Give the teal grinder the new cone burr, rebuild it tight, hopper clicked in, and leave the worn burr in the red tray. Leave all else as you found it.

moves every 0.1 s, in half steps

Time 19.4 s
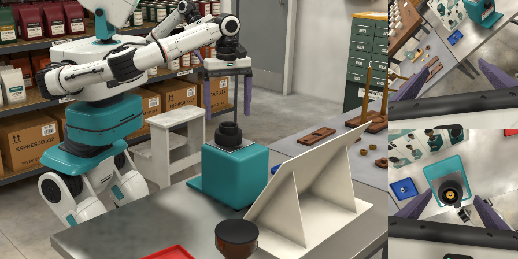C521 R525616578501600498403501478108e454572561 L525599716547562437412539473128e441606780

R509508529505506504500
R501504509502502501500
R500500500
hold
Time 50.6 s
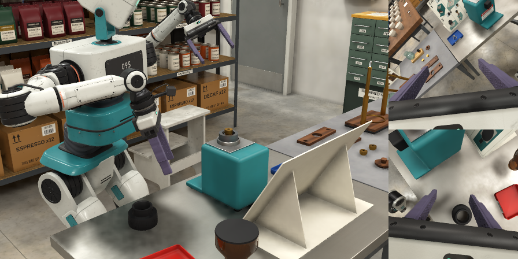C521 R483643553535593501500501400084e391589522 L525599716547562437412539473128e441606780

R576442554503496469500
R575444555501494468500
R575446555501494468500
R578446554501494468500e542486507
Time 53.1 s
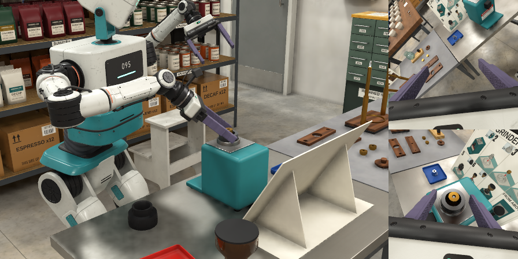C521 R528632580576565507509500400084e419592527 L525599716547562437412539473128e441606780

R500500500500500500460
R500500500500500500460
R500500500500500500460
R500500500500500500490
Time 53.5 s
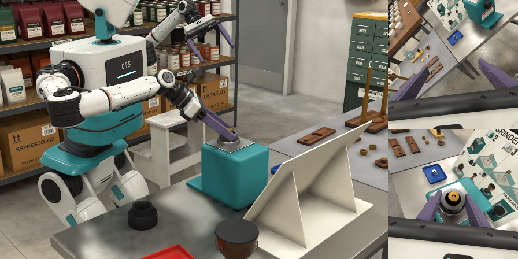C521 R528632580576565507509500400058e419592527 L525599716547562437412539473128e441606780

R500492500500500500490
R500478500500500500490
R502456501
R500444500
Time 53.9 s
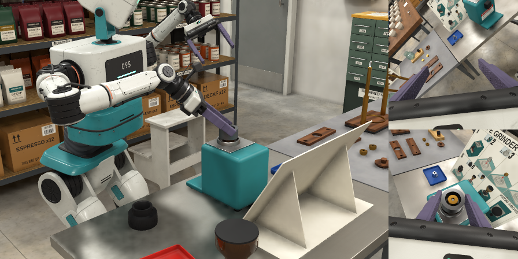C521 R528626580576565507509500400058e420590528 L525599716547562437412539473128e441606780

R500438500
R500446500
R499462502
R499482502
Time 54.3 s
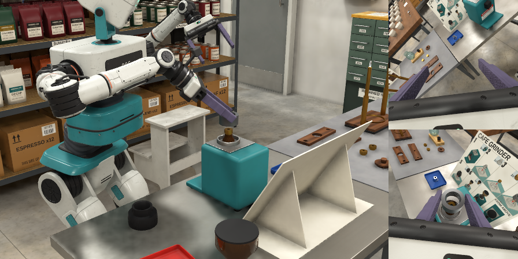C521 R528616580576565507509500400058e420586528 L525599716547562437412539473128e441606780

R500494500
hold
hold
R494492481500502500500e483492494
R486486457500506500500e471490492
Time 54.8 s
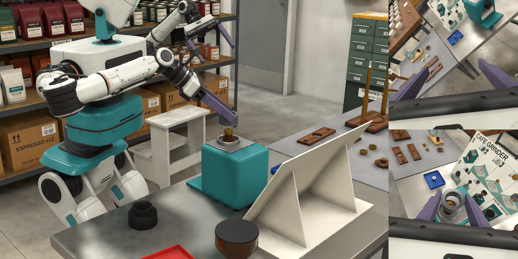C521 R528615577576565506508500400058e419585528 L525599716547562437412539473128e441606780

R479482430500508500500e454496485
R474490416500510500500e443506481
R473506407501510498500e435516480
R472528409500512500500e440522484
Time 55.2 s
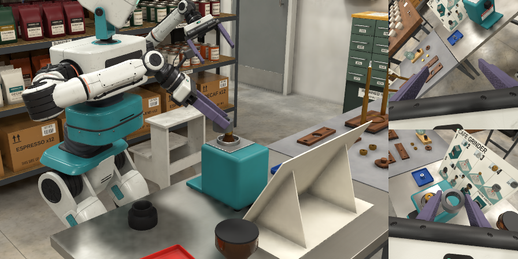C521 R522616559576565501501501400058e407586524 L525599716547562437412539473128e441606780

R475548418498512499500e447526489
R478564432498512499500e456530492
R482578444500512500500e462528494
R485586454500512500500
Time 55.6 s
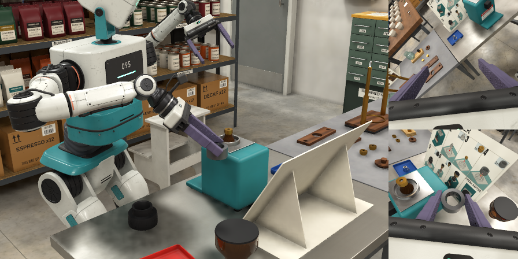C521 R518631544576565494492500400058e397592522 L525599716547562437412539473128e441606780

R488592464500512500500
R489594472500510500500
R491594478500510500500
R494596483500512500500
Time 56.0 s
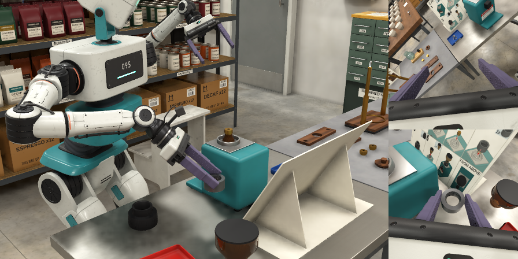C521 R516652538575565487483500401058e394600522 L525599716547562437412539473128e441606780

R496598488500512500500e511534504
R496594492500510500500e517534506
R498578495500508500500e512536507
R498562499500506500500
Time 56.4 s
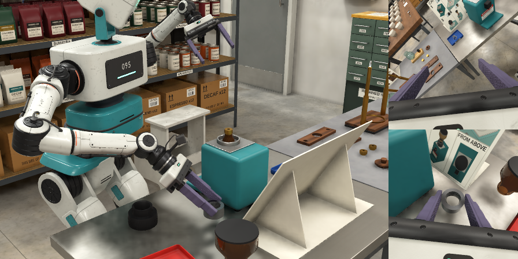C521 R515672536574565482476500403058e396609523 L525599716547562437412539473128e441606780

R498542499500504500500
R498528499
R500512500
hold
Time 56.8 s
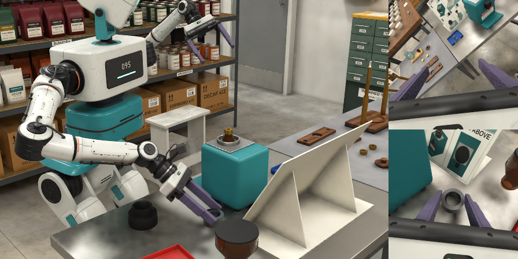C521 R515677536574565481475500403058e397612524 L525599716547562437412539473128e441606780

hold
R500502500500500500523
hold
hold
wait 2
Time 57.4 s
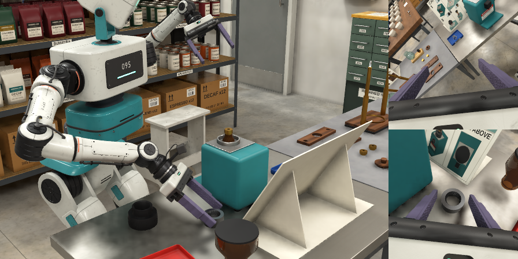C521 R515677536574565481475500403081e397613524 L525599716547562437412539473128e441606780

hold
R500496500
R500478500
R498454499502502501467
R496432499507514505500
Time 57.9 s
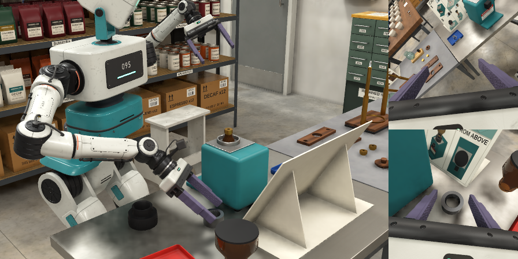C521 R515672536574565481475501403081e397611524 L525599716547562437412539473128e441606780

R494416498514528509500e521460495
R491408501521538512500
R483406505526544516500
R476406508528548517500
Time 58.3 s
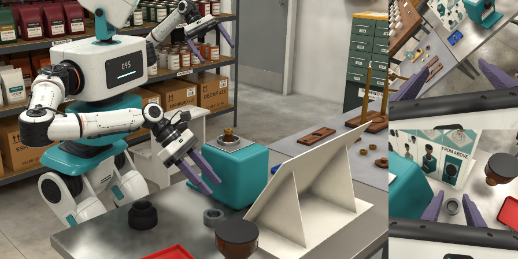C521 R513653536562574473450511414048e402602523 L525599716547562437412539473128e441606780

R471406515528550517500
R469410527528550517500e557446513 Le500500500
R469414538527548519500
R477420551527548519500
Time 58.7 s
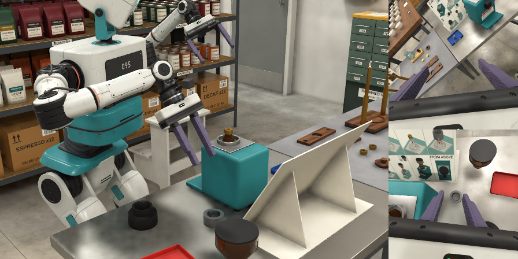C521 R506633542542586471421519441048e414591526 L525599716547562437412539473128e441606780

R488430566528550517500
R510446578526550516500e586432551
R528462585525548518500e583420563
R545474585526548516500e581426575
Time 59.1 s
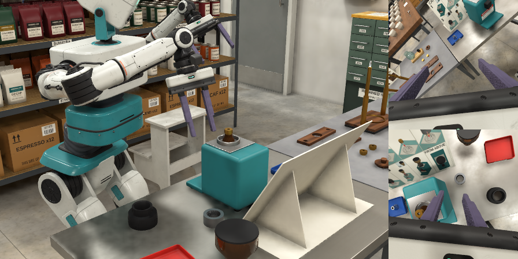C521 R508620558521595478404516478048e432577536 L525599716547562437412539473128e441606780

R555484582527550514500e583454582
R564492575527548514500
R564496568525544513500
R555500552520534509500
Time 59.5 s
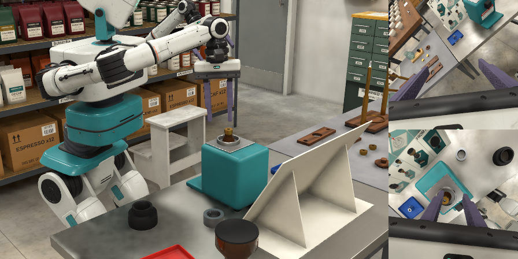C521 R521618575503600494401504516048e450571555 L525599716547562437412539473128e441606780

R541500534513524505500
R520500516508514503500
hold
R503500499
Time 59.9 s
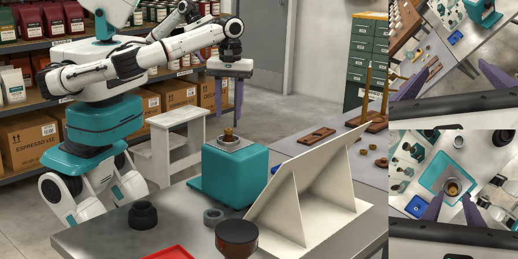C521 R526618580499600500404499528048e456572564 L525599716547562437412539473128e441606780

hold
hold
R499518497
R499536497
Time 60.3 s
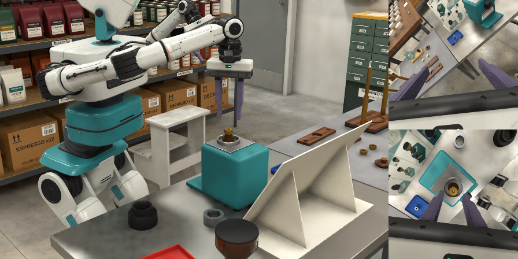C521 R526619580500600500404500528048e456572563 L525599716547562437412539473128e441606780

R501548498
R500548500
R500538500
R500526500
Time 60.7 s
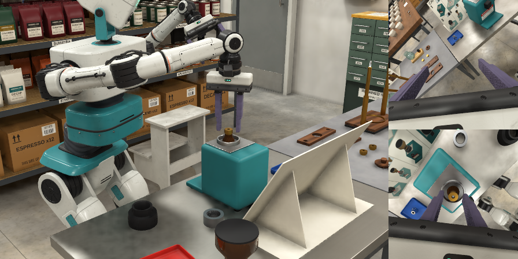C521 R526629580500600500404500528048e455577560 L525599716547562437412539473128e441606780

hold
R500504500
hold
R500500500500500500460
R500500500500500500460
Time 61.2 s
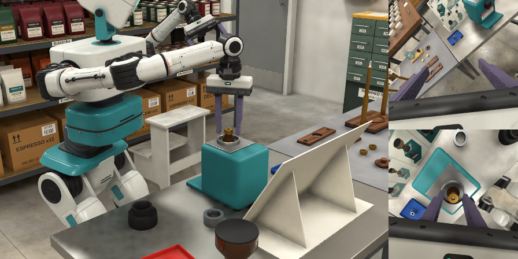C521 R526631580500600500404500528048e455578560 L525599716547562437412539473128e441606780

R500500500500500500460
hold
R500500500500500500471
hold
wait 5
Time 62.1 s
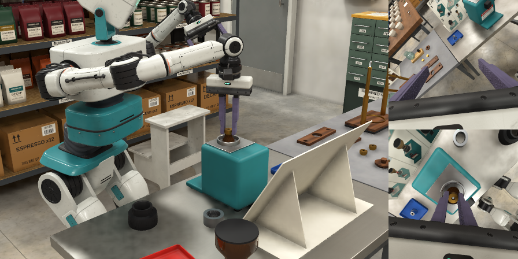C521 R526631580500600500404500528023e455578560 L525599716547562437412539473128e441606780

R500498500500454500500
R500498500500406500500
R500498500500390500500
R500498500500390500500
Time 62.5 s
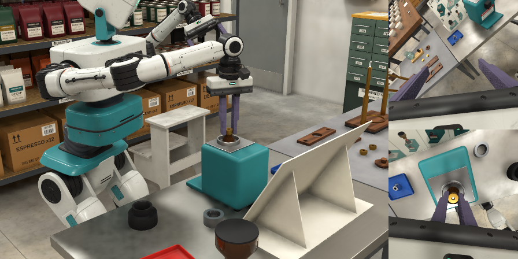C521 R526631580500600500407500463023e455579560 L525599716547562437412539473128e441606780

R500498500500390500500
R500498500500390500500
R500498500500390500500
R500498500500390500500
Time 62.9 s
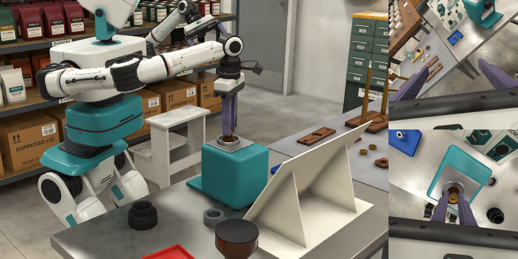C521 R526631580500600500465500406023e456579560 L525599716547562437412539473128e441606780

R500498500500392500500
R500498500500392500500
R500498500500390500500
R500498500500390500500
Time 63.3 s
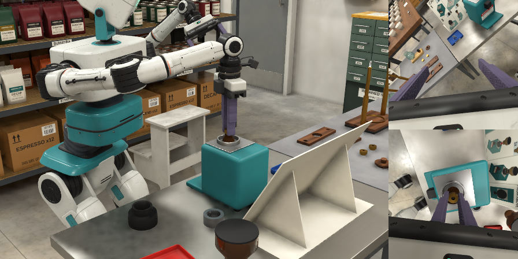C521 R526630580500600500545500411023e456580560 L525599716547562437412539473128e441606780

R500498500500390500500
R500498500500390500500
R500498500500390500500
R501498498500390500500
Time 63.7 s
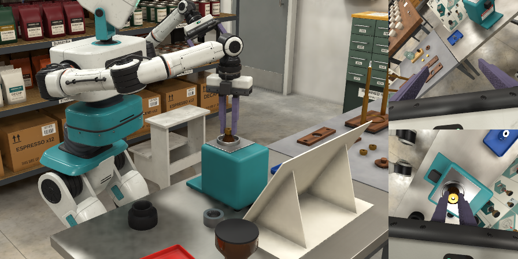C521 R526630580500600500597500474023e456580559 L525599716547562437412539473128e441606780

R501498498500390500500
R501498498500390500500
R501498498500390500500
R501498498498390499500
